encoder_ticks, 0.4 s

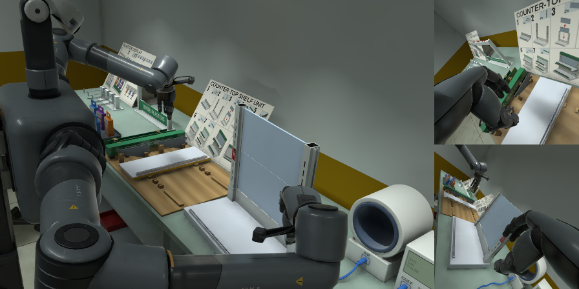R joints -49 83 38 94 -21 69 90, 416 -432 290, 28 41 -87, 48 72 50, 50, tips 17 13 124, 27 80 125, 6 80 125, -16 80 121. L joints 82 96 -86 128 64 -92 119, 521 384 234, 2 1 -100, -38 -93 -2, 44, tips 17 -17 124, 26 -77 125, 6 -77 125, -15 -77 121. Torso joints 665. Base. Camera -79 -957 764, 47 78 -41, 87 -50 5
1488,2996,2486,3114,1806,2836,3071,50,17,13,124,27,80,125,6,80,125,-16,80,121,2980,3143,1067,3506,2772,998,3407,44,17,-17,124,26,-77,125,6,-77,125,-15,-77,121,665,0,0,2048

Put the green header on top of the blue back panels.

1488,2997,2486,3114,1806,2836,3071,50,17,13,124,27,80,124,6,80,125,-15,80,121,2875,3165,1027,3398,2733,1073,3468,44,17,-16,124,26,-77,125,6,-77,124,-15,-77,121,665,0,0,2048
